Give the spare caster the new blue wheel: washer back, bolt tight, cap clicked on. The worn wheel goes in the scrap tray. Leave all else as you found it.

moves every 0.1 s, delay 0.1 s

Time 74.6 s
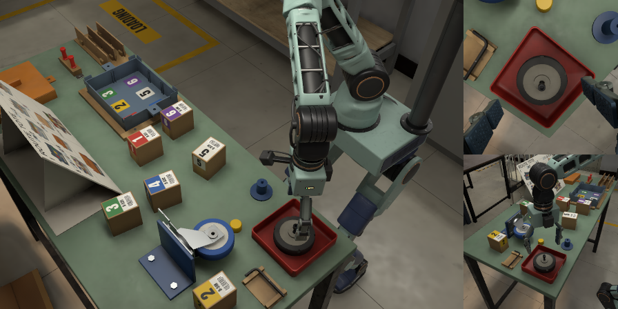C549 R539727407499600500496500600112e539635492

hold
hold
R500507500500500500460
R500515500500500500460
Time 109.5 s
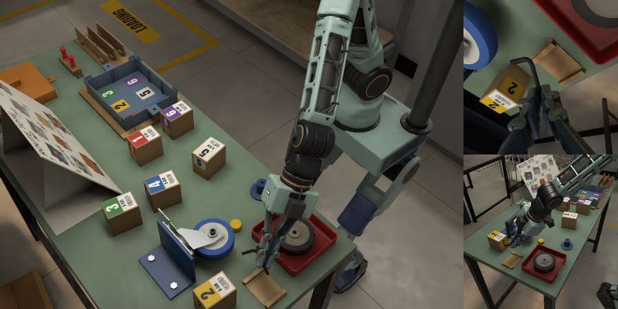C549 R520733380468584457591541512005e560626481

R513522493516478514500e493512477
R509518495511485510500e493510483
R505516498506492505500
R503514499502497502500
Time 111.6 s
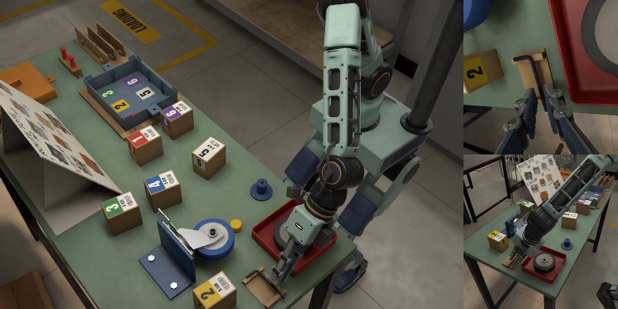C549 R528744378461586467566551555014e558631470

hold
R499491501500500500534
R498482503501498501500
R495479510506493503500
R490481520511487504500
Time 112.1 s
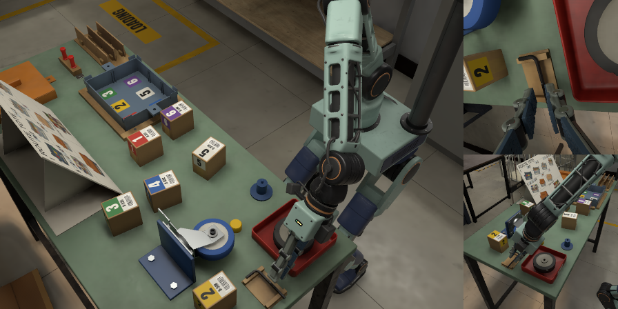C549 R527740379461586467565551556021e559630473

R486479528515481506500
R482478534517477507500
R480482537519475507500
R477488539520474507500
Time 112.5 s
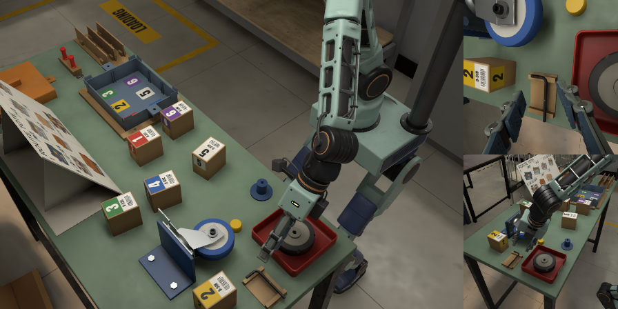C549 R522731390461589475543541581048e560626483

R475497539520474506500
R474504538519475505500
R477507533517479504500
R482505526514483503500e491502508
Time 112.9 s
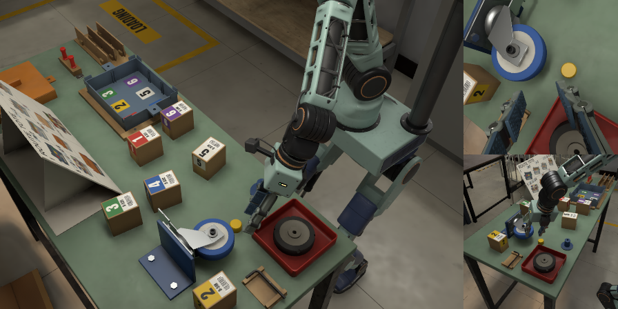C549 R511729407461591487504516599048e561624491

R487503518510488502500
R492502511505493501500
R497501504503497501500
hold
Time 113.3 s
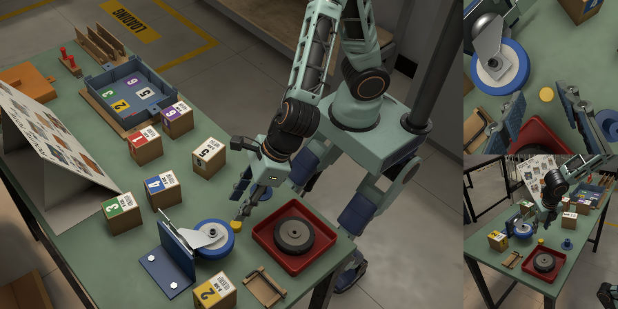C549 R505731416460591493484501599048e558624493

R500500500500500500500
hold
hold
R501512499
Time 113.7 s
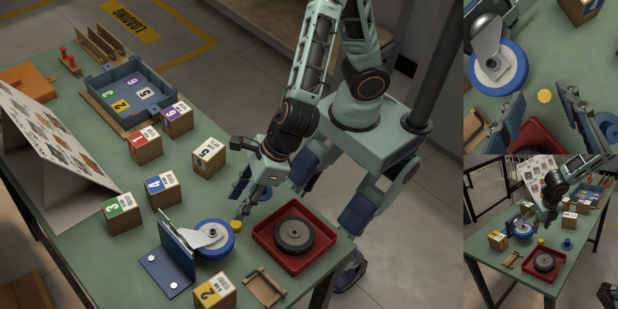C549 R505731416460591493484500599048e558624493

R501524499
R500535500
R500537500
R500531500
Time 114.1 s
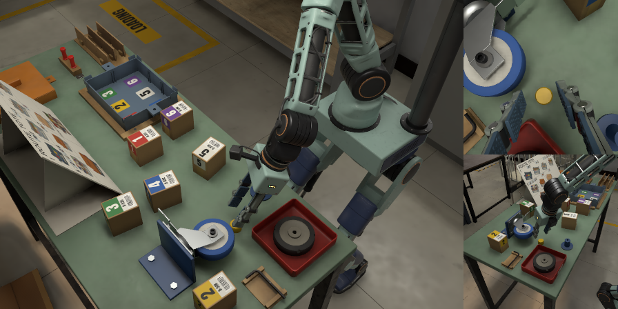C549 R505740416459591494484500599048e554627490

R500519500
R501509500
hold
R500500500
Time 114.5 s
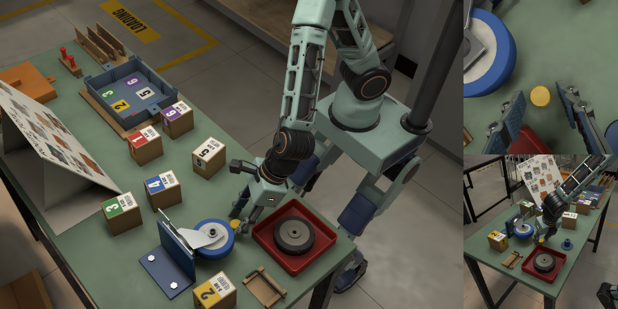C549 R505749416459591494484500599048e549630486

hold
R500500500500500500473
hold
hold
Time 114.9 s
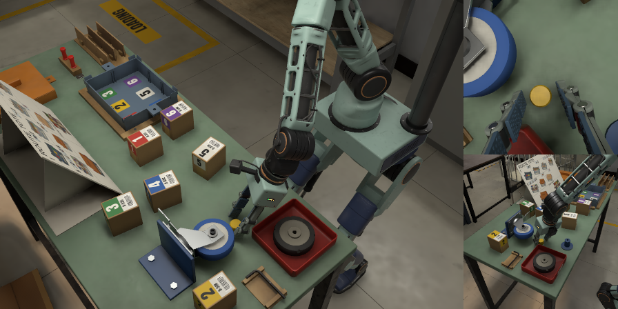C549 R505750416459591493484500599048e549630486

hold
hold
hold
R500498500
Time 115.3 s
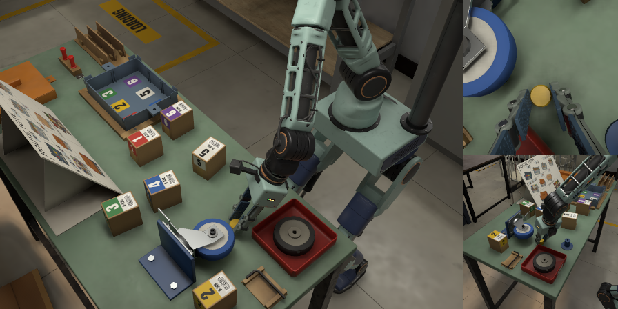C549 R505750416459591493484500599030e549630486

R500491500500499500500
R500482500500498500500
R500468500500497500500
R500458500500496500500
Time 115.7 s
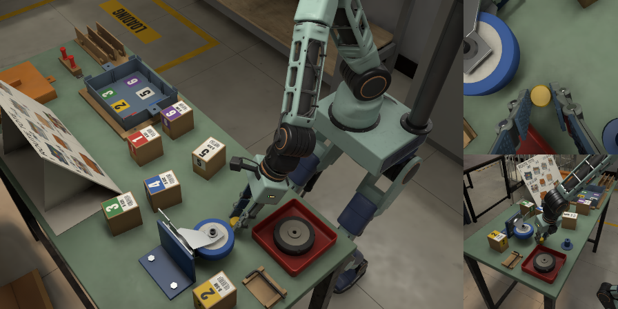C549 R505745416459591493482500598030e551628488

R499453498500495500500
R496457492500494500500
R491472479501494500500e489504500
R486486467501495500500
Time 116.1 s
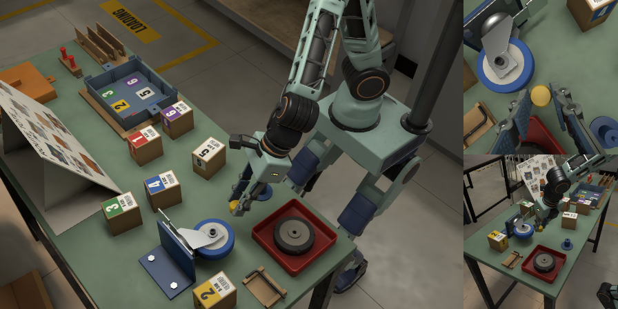C549 R505726414460591489475500597030e561623495

R486497469500496500500
R490501477
R495501489
R498501497
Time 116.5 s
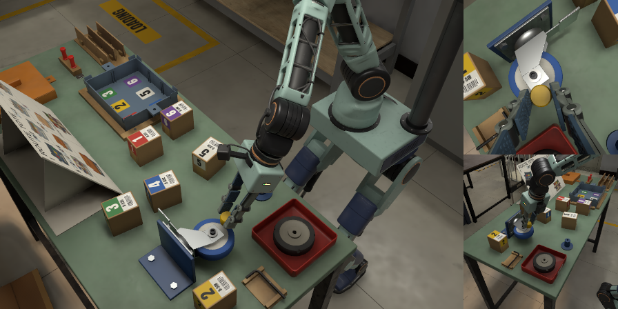C549 R500723402461591488469500595030e550629490

R500500500500499500500
hold
hold
R496500498500500498500
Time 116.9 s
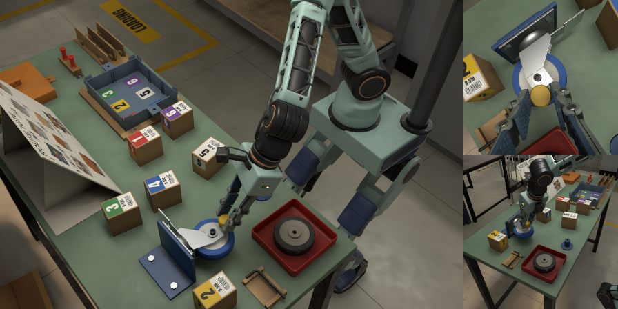C549 R499723401461591487468500595030e549629489

R491501496501500495500
R485502495503500492500
R483502494503500492500
R485505495502500493500
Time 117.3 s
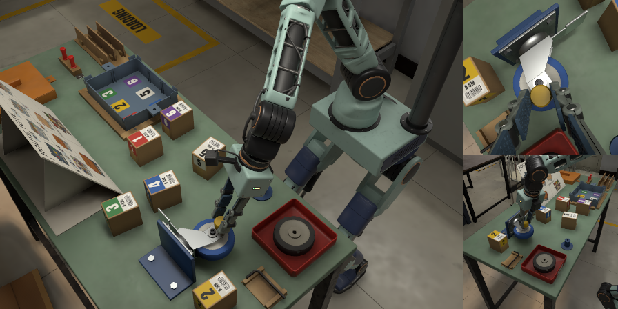C549 R495723400468594489468500595030e543633488

R489508496502500495500
R494510498
R499510499
R502506501
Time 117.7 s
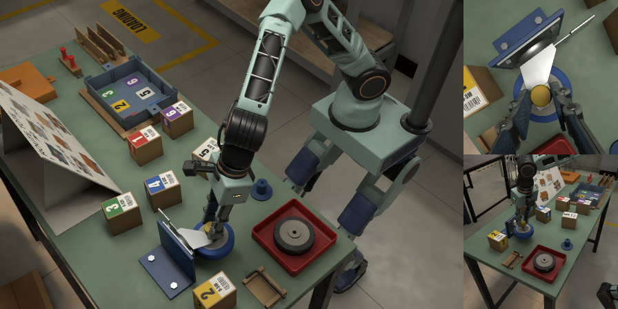C549 R490726398476597492468500595030e536639485

R503503501
R503501501499501503500
R504500502498501506500
R504500502497500509500
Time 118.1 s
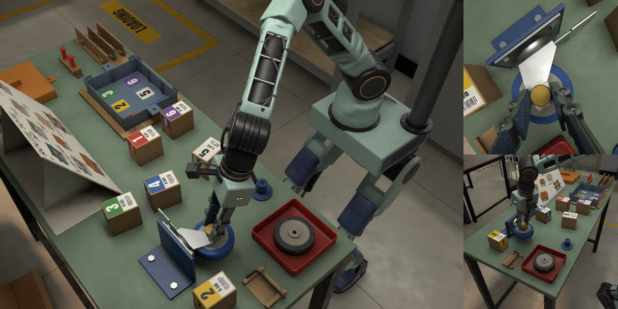C549 R491728399473596491469500595030e537638485

R503501501497500510500
R502501501498500506500
hold
hold
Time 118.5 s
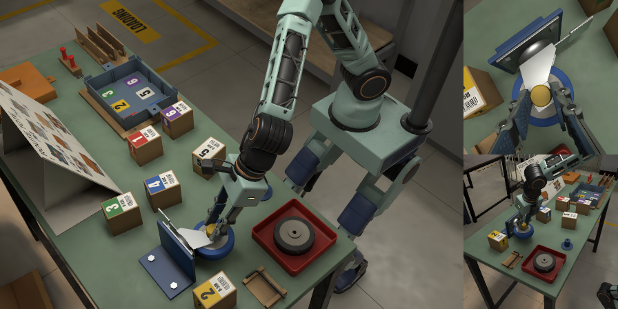C549 R492729399461591487469500595030e544633486

R501501500
R501503500
R501505500
R501506500
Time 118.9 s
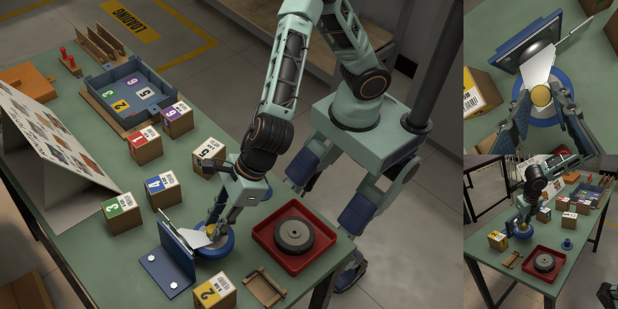C549 R492729399460591487469500595030e544633486

R500508500
R501508500
hold
hold
R500506500
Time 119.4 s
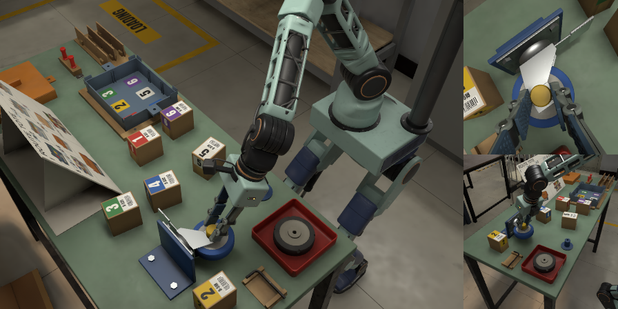C549 R492729399460591487469500595030e544633486

R500503500
R500500500
R500498500
R500497500
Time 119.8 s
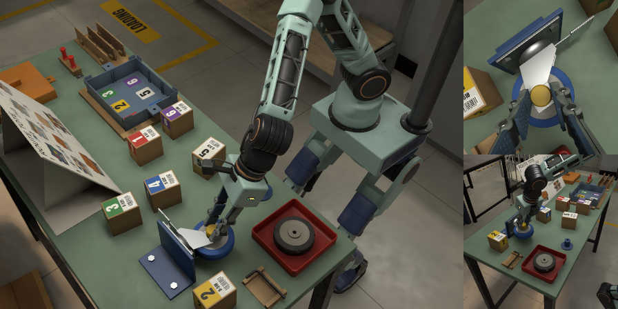C549 R492729399461591487469500595030e544633486

hold
hold
R500497500500500500540
R500496500500500500540
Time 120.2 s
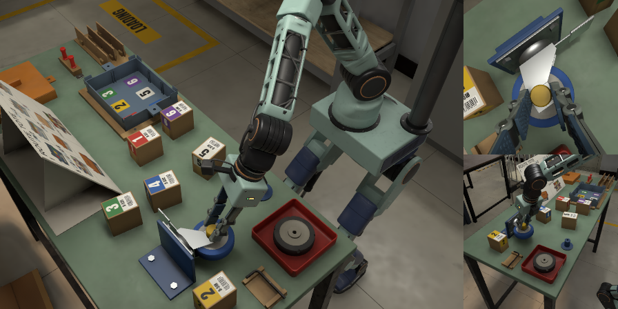C549 R492729399461591487469500595030e543633486

R501498500500500500540
R500498500500500500536
R500493500
R501486501
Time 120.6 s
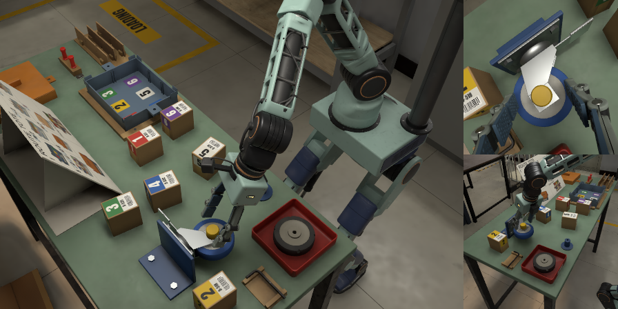C549 R492727399461591487469500595078e544633486

R504476502
R508465503
R512459504
R513459505e517490510
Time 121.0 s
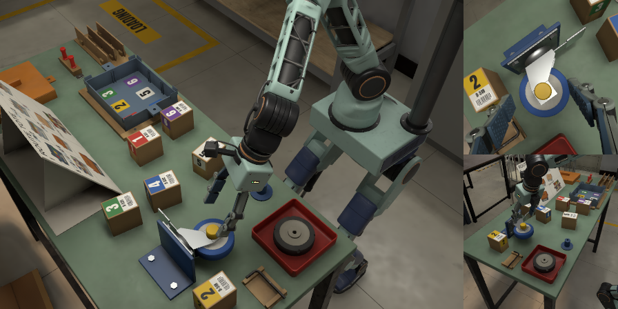C549 R495715400461591487468500595080e548630489

R514457504e517491510
R513460504
R510469503
R507480503
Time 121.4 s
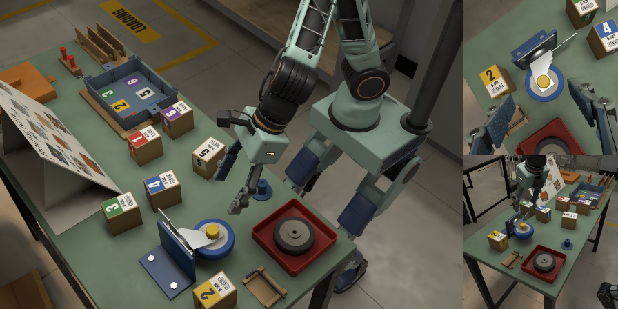C549 R501697402461591487468500595080e556625493

R503490501
R501497500
hold
hold
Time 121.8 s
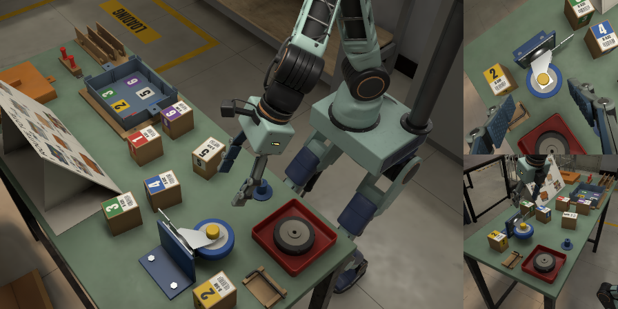C549 R502693402461591487468500595080e559624494

hold
hold
hold
hold
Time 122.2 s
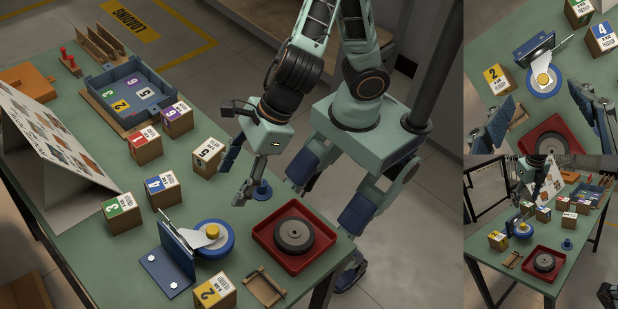C549 R502693402461591487468500595080e559624493

hold
hold
hold
hold
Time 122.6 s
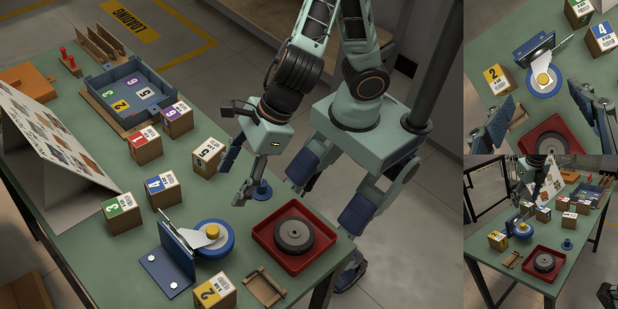C549 R502693402461591487468500595080e559624493

done
